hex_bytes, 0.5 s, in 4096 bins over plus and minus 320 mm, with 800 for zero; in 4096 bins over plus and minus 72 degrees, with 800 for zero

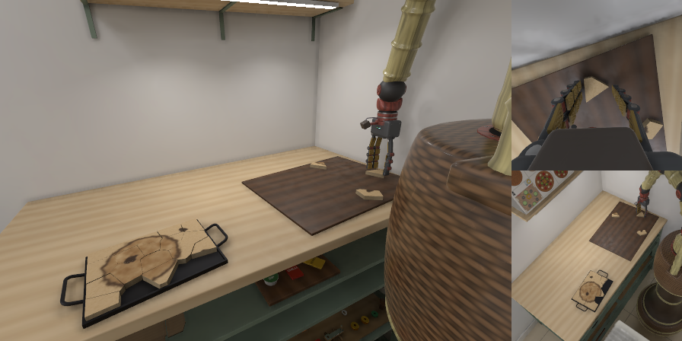R 450 340 858, -1 100 0, 21 0 -98, 65. Base. Camera 385, -2 36 93, 100 5 0

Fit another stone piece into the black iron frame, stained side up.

8027FE82B7FB7FE80EA52800800800
